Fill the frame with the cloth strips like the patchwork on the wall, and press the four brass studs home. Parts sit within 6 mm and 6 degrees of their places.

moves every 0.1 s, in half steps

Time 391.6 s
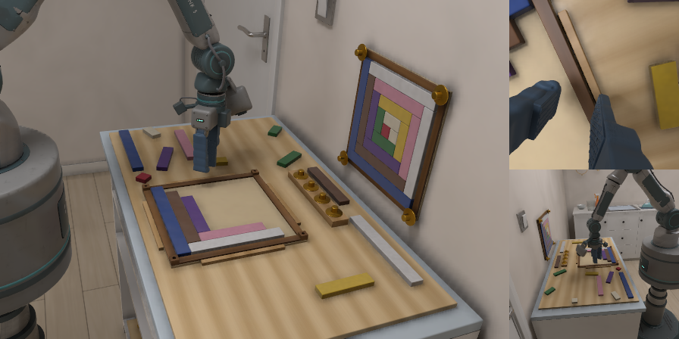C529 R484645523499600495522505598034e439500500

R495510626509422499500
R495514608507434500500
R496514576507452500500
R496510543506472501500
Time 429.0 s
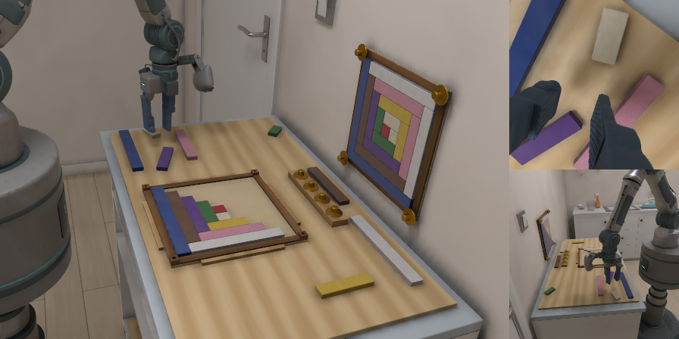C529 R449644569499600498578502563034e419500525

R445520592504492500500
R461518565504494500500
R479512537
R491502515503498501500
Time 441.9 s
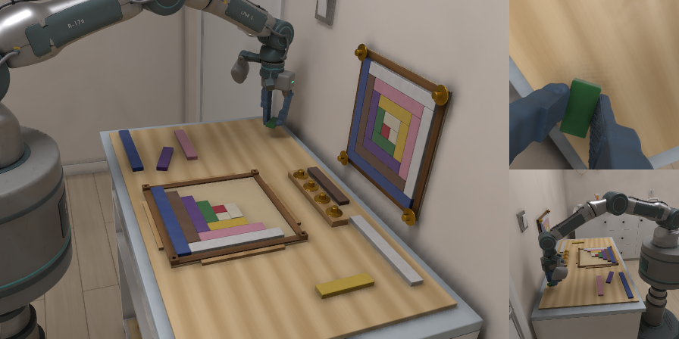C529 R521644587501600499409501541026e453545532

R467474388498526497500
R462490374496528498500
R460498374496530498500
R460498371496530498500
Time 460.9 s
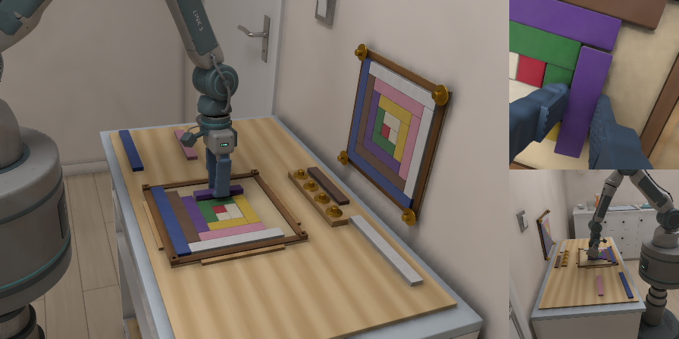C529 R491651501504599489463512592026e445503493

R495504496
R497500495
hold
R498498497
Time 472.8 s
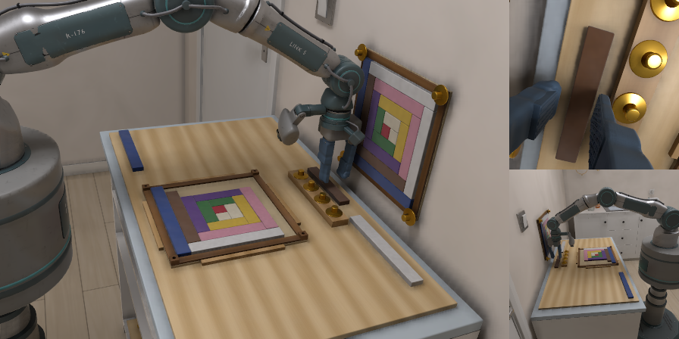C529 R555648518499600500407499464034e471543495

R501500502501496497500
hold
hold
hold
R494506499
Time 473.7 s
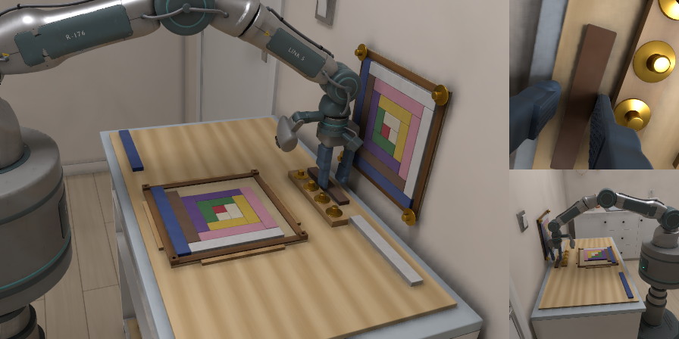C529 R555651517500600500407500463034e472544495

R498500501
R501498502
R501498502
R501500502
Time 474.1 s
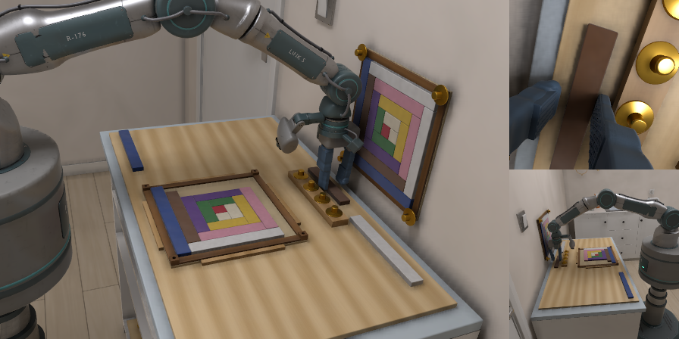C529 R555652518500600500407500463034e472545495

R498506501
R497510499
R497510499
R497506499
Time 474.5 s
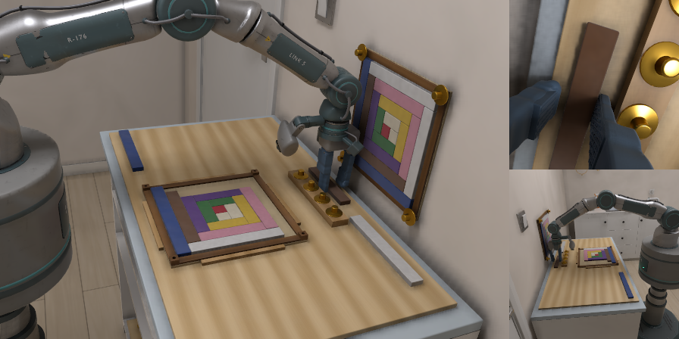C529 R555654518500600500407500463034e472547495

hold
hold
R497498499500500500488
hold
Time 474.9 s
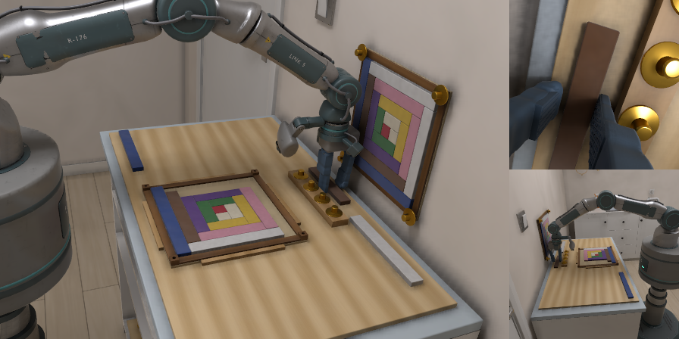C529 R555655518500600500407500463033e472547495

hold
hold
R497494499
R497490499500500500495
R497476499
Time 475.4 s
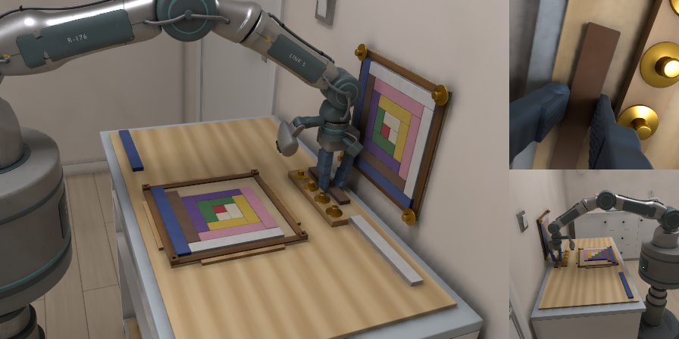C529 R555654518500600500407500463026e472547495

R496458500
R486446500500508500500
R467450497500518500500
R441464493501536497500
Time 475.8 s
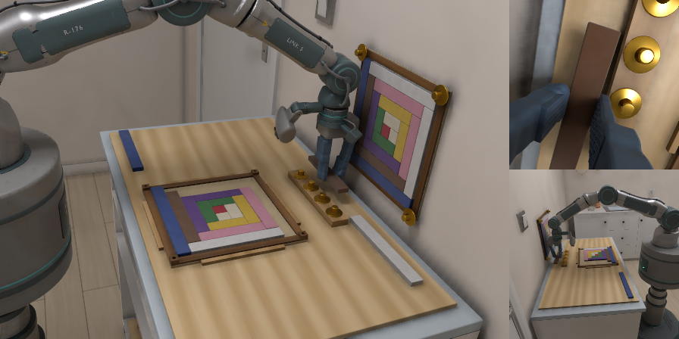C529 R552645517500600500405500469026e469538495

R410480486500558496500
R387490482500572496500
R374496481500580496500
R369498481500584496500
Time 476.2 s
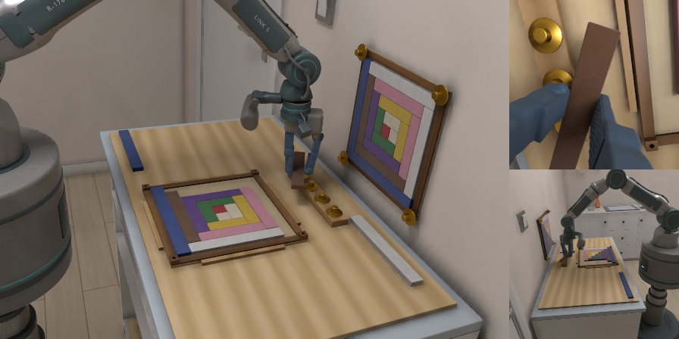C529 R531643514505600499402505518026e457516494

R367498481498586497500
R367502481496584498500
R368508480496584498500
R378512480496578498500
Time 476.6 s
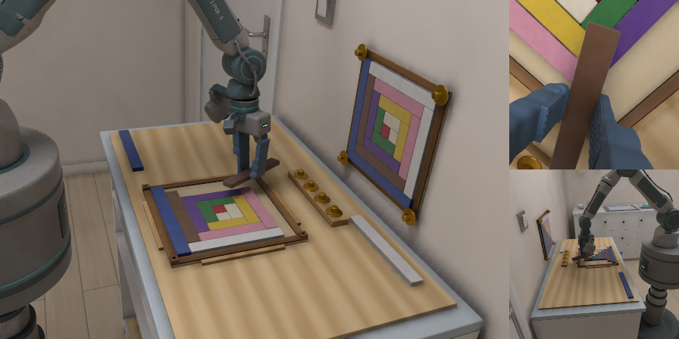C529 R503644510507600493431509571026e445503495

R397514483496566498500
R424514489497548499500
R455510493498528501500
R481504496498514501500
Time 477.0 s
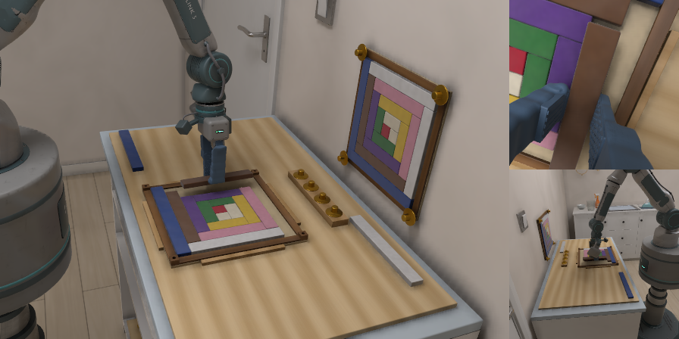C529 R487647508505599489461512591026e440500496

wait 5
R499498498
hold
hold
R499498498
hold
hold
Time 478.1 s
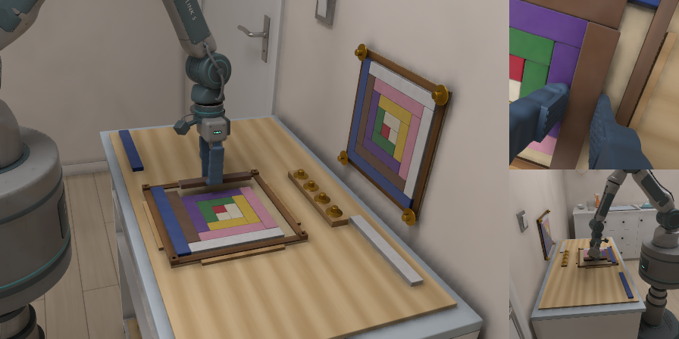C529 R486647507504599488463512592026e441500497

R496504498
R496512498
R496518498
R497520499
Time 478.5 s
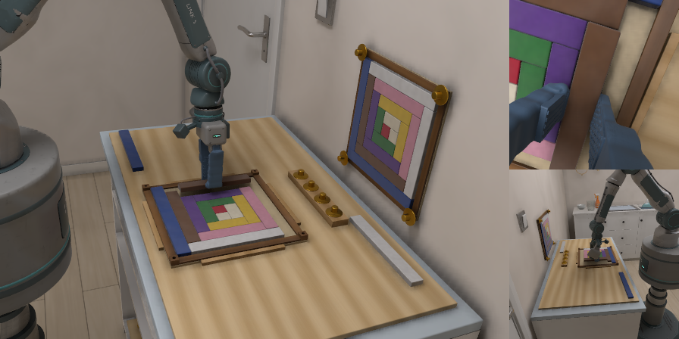C529 R486650507504599488463512592026e442501497

R498514497
R498506497
R496502493
R496500493
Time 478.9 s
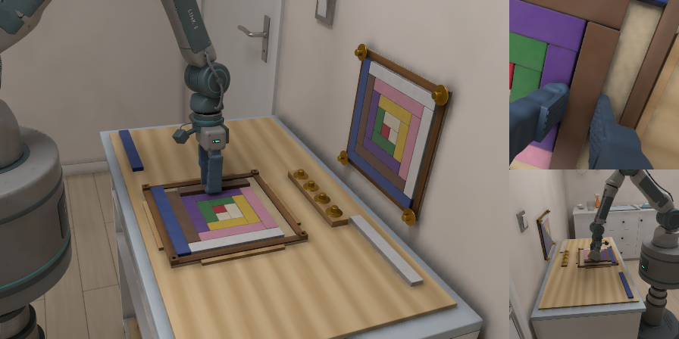C529 R486652507504599488463512592026e444503497

hold
hold
R498498497500500500510
R498498497500500500508
hold
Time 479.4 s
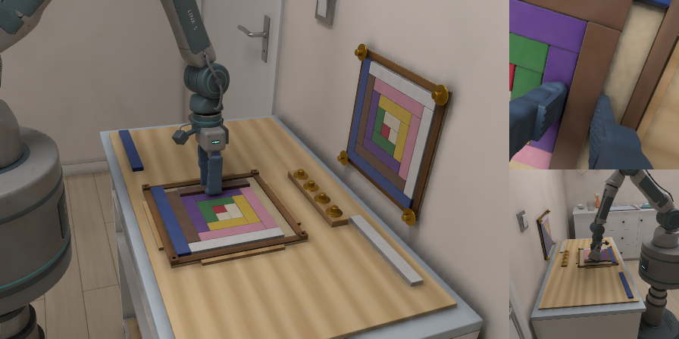C529 R486652506504599489462512592036e444502497

hold
hold
R496496500
R494494506
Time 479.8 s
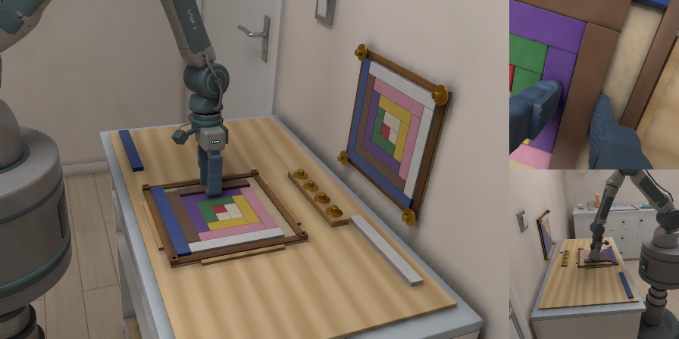C529 R485652507504599489462512592034e443502497

R496490505
R498484501
R505472497500498500500
R515460493501492502500
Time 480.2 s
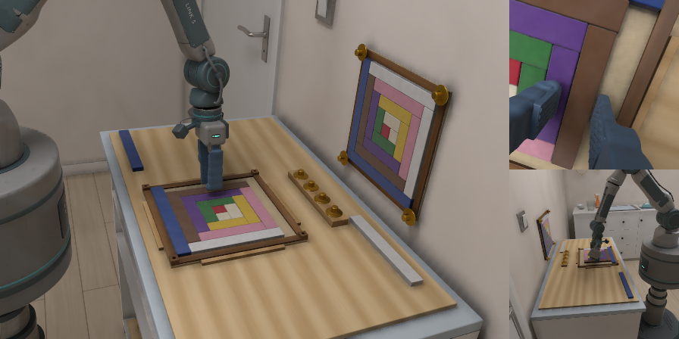C529 R486648507504599489461512591034e441500497

R540462484501478502500
R567470474501464502500
R596484465502450503500
R612494457502440503500
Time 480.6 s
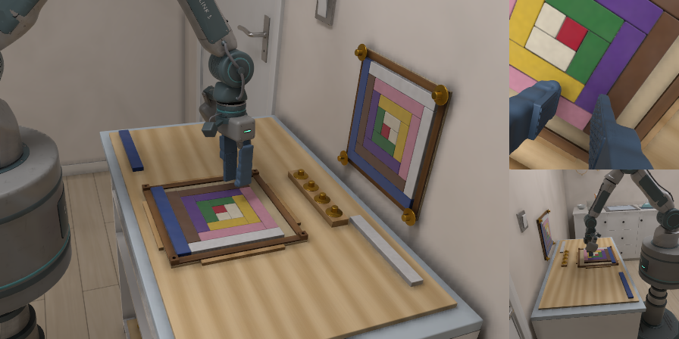C529 R502643501505600492436509576034e444501491

R620498454502436503500
R620496454502434503500
R620496454502434503500
R619498452499434503500
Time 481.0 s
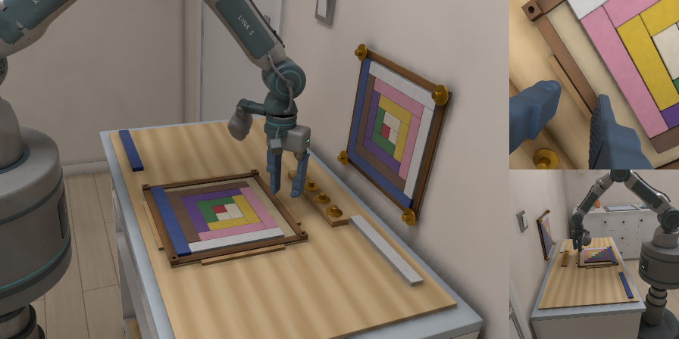C529 R525643492504600496410505544034e455511483

R619500452499434503500
R620500454499434503500
R618504455498436504500
R614510456497438502500
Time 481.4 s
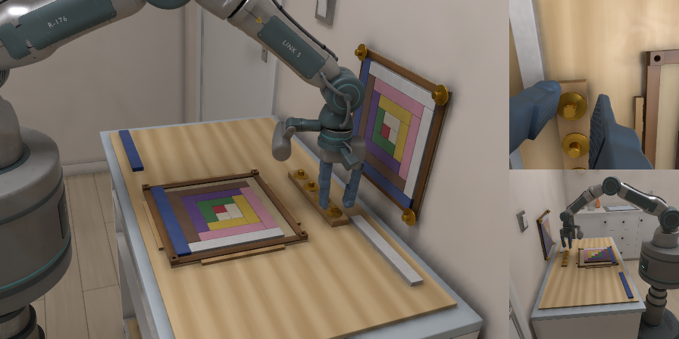C529 R554644481501600497400501492034e468529477

R601518461497444499500
R580520470497454499500
R549514480497472499500
R523508492499486498500
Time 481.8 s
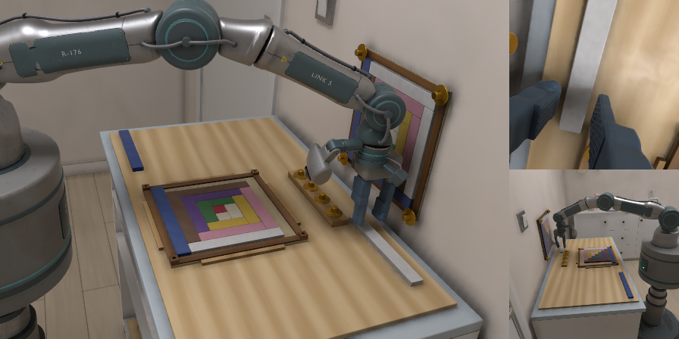C529 R569648475500600497407499464034e477553473

hold
R498498501499498498500
hold
hold
hold
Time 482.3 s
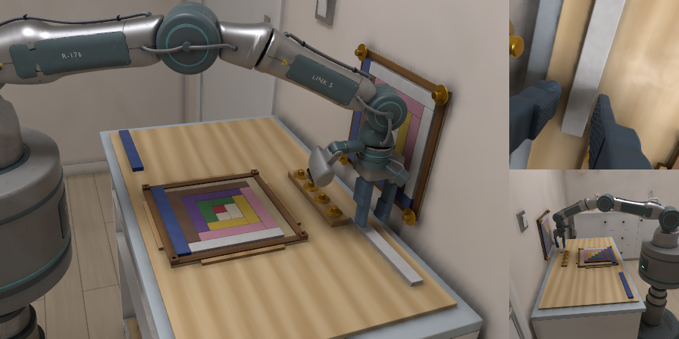C529 R570648475501600497407500462034e478555473

hold
R497496502
R495496503
R495496503
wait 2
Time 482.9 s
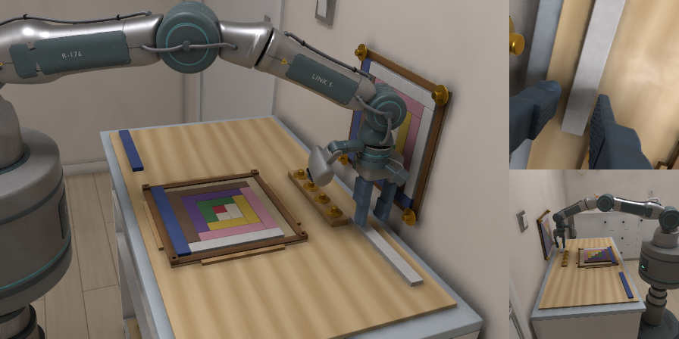C529 R569648475501600497407500462034e478554474

hold
R496504500
R496514500
R496522500
R497524502
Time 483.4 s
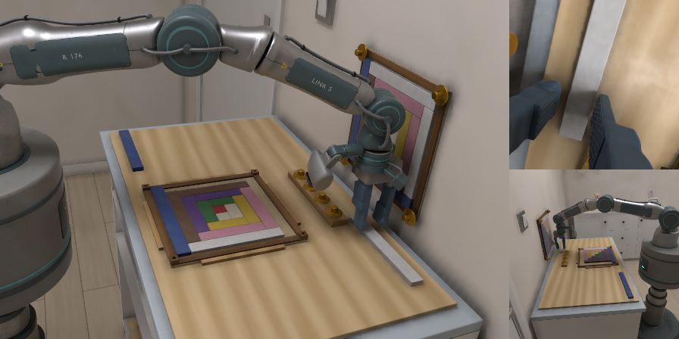C529 R569650475501600497407500462034e478556474

R497518502
R497510502
R496504500
hold
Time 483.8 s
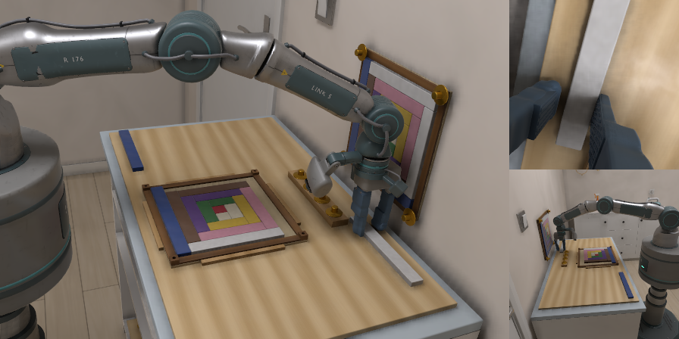C529 R569655475501600497407500462034e478558474

hold
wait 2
R496496500500500500488
hold
hold
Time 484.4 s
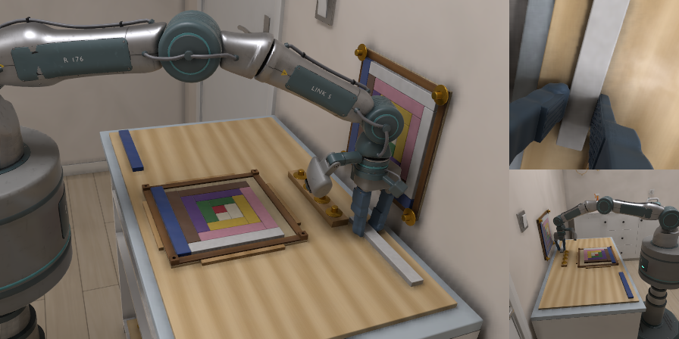C529 R569654475501600497407500462026e478558474

hold
R496496500
R496490500499500498495
R496478500499502498500
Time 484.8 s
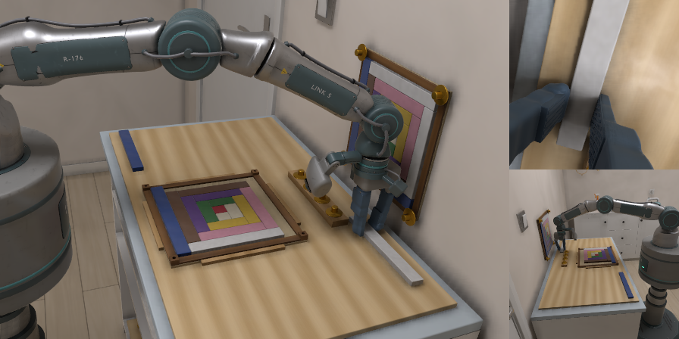C529 R569654475501600496407500463026e478557474

R494460502500508500500
R487452501500522500500
R478460502502544499500
R469472503501566497500
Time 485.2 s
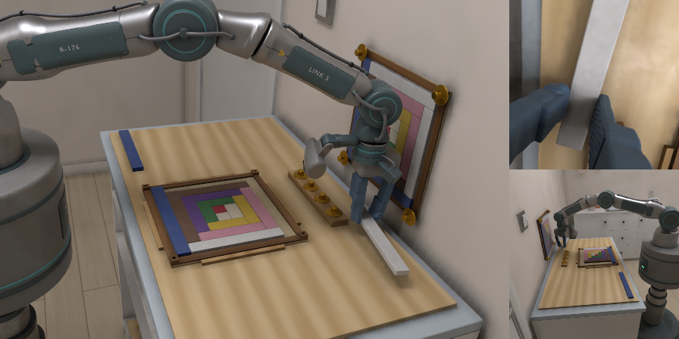C529 R566646475501600497401501486026e476549474

R460486504499584498500
R456492505497594499500
R454496503499598498500
R454496503499600498500
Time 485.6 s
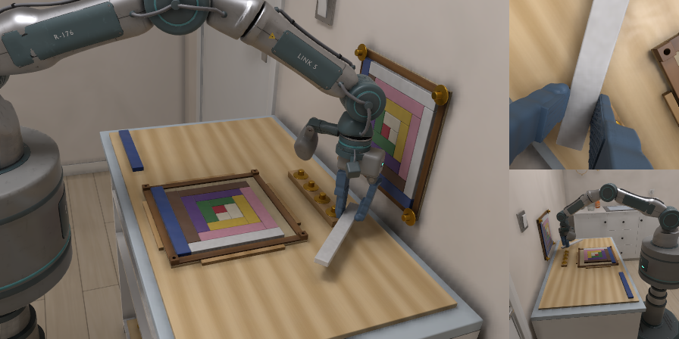C529 R558645476500600495415503552026e473539475

R454496503500600500500
R454496503498600501500
R454498503497600499500
R453498504497600499500
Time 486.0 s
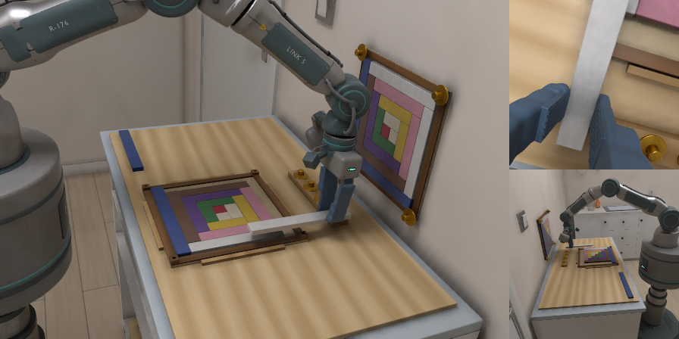C529 R549645477496600495472504596026e470532475

R453496504498600501500
R454496506498600501500
R456496505497600502500
R454498506498600504500
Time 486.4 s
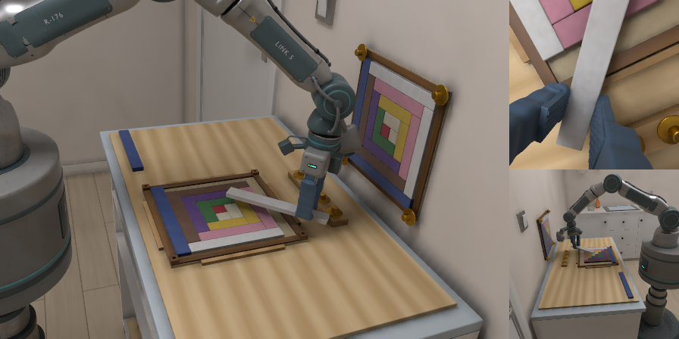C529 R539645478492600497544506590026e467526475

R454502506499600503500
R458506505499590503500
R465506505499576503500
R474506504499556503500
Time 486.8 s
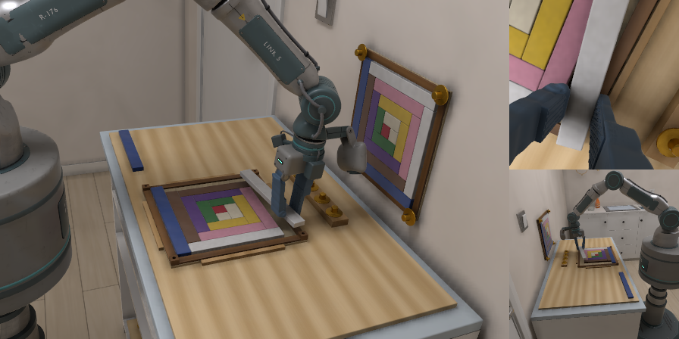C529 R531647478490599503588508547026e464522474

R485502502500532500500
R491500501500514500500
hold
hold
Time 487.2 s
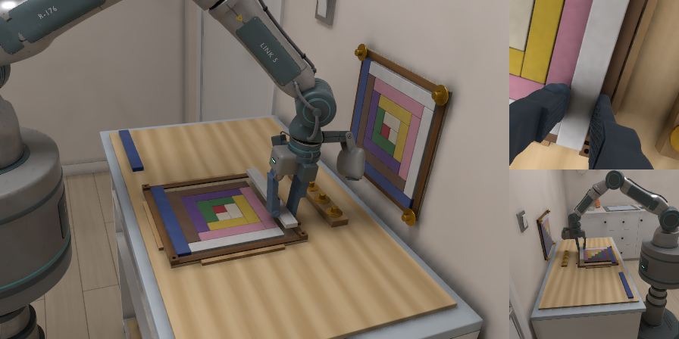C529 R530647479490599504592508538026e464521473

R498496501
hold
R498500501499502498500
R502506499
R502512499
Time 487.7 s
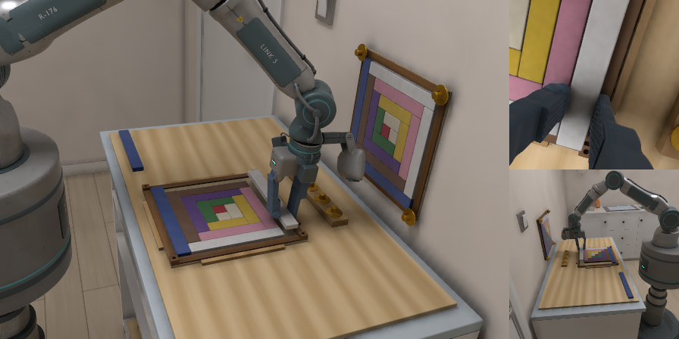C529 R531649478491599503593508537026e464521473

R499514498
R496510500
R492504498
R492500498
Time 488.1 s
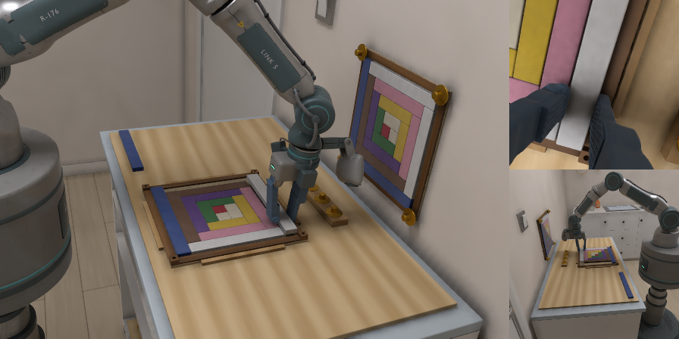C529 R530651478490599503593508537026e465523473

hold
R496498500
hold
R497498499
R496498498
R498498497
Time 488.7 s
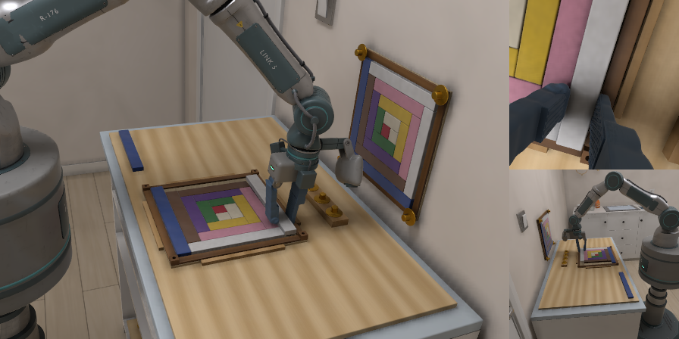C529 R530651478491600503592507537026e465523473

hold
R496498498
hold
hold
R497498499500500500510
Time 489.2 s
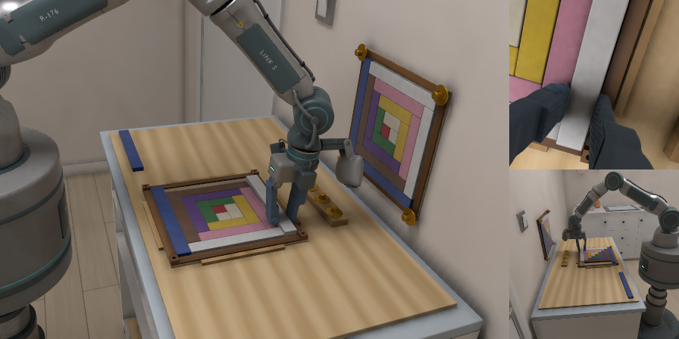C529 R530651477491600503592507537026e465523473

R497498499500500500508
hold
hold
R498496501
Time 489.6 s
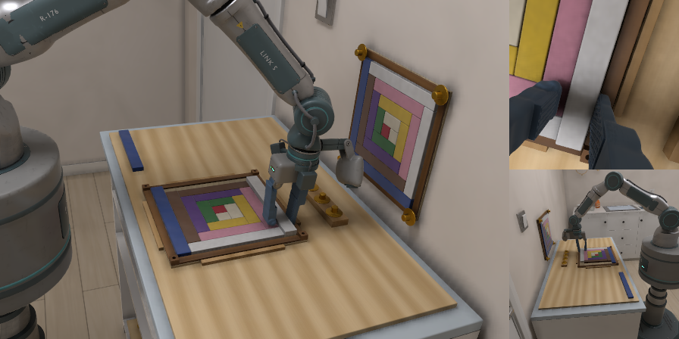C529 R530651477491600503592507537034e465523473

R502494503
R502490503
R500488504
R491478508500492500500
